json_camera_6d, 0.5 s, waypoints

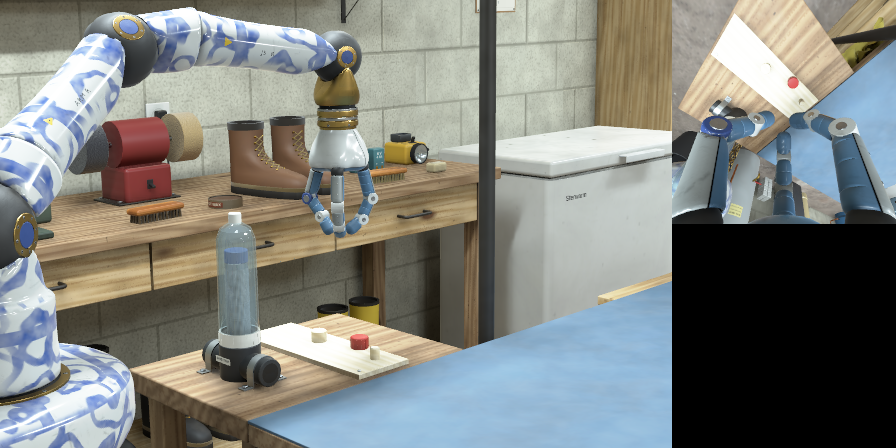R 7 6 1615, 3 98 19, 83 8 -56, 19, tips 0 -21 144, 14 8 143, -14 8 142. Base. Camera 515, -2 -98 -19
{"arm": {"position": [0.007, 0.006, 1.615], "rotation": [0.564, -0.171, 0.808, 0.825, 0.081, -0.559], "gripper": 0.019, "thumb": [0.000, -0.021, 0.144], "index": [0.014, 0.008, 0.143], "middle": [-0.014, 0.008, 0.142]}, "base": [0.000, 0.000, 0.000]}

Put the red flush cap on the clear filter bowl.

{"arm": {"position": [0.034, 0.116, 1.641], "rotation": [-0.326, -0.172, 0.930, 0.945, -0.094, 0.314], "gripper": 0.041, "thumb": [0.000, -0.029, 0.146], "index": [0.025, 0.015, 0.147], "middle": [-0.025, 0.014, 0.147]}, "base": [0.000, 0.000, 0.000]}
